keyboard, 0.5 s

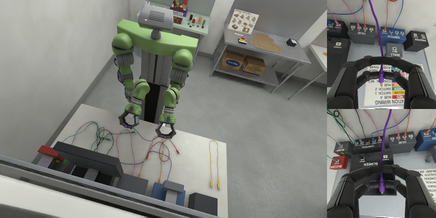R -107 799 416, -28 64 -71, 93 0 -37, 0, tips 18 -6 131, 18 5 132, -18 11 129, -18 -10 129. L 115 799 362, -7 64 -76, 100 0 -10, 0, tips 19 5 129, 18 -4 129, -18 -10 129, -18 11 129. Base. Camera 1124, 11 81 58, 99 -14 0

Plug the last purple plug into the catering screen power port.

-
